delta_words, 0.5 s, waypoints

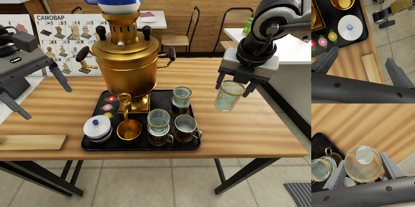R 232 265 319, 12 97 23, 88 0 -47, 68. L -277 244 248, 22 97 -13, -49 0 -87, 100. Base. Head 0 46. Camera 439, 0 72 69, 100 0 0

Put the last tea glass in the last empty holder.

R left 132 down 11 near 49 cw 1 close 10 L right 0 tipaway 0 B500500500
